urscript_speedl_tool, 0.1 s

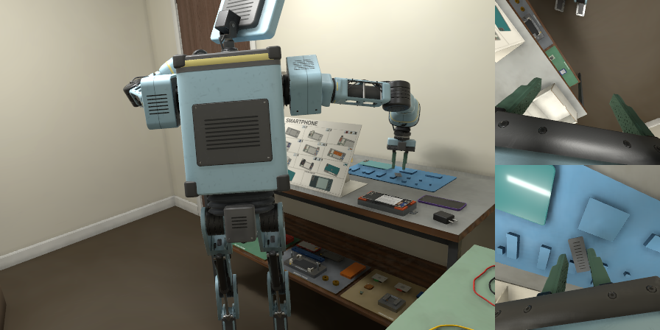R 614 569 1680, -12 99 -8, 96 9 -27, 31. L -211 248 1815, 0 100 0, -100 0 4, 110. Base. Camera 613, -2 29 96, 100 9 0

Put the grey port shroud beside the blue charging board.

speedl(in_tool([0.000, 0.000, 0.000, 0.00, 0.00, 0.00]), a=5) # right
rq_move(182) # right
speedl(in_tool([0.000, 0.000, 0.000, 0.00, 0.00, 0.00]), a=5) # left
rq_move(0) # left
set_base([0.000, 0.000, 0.00])
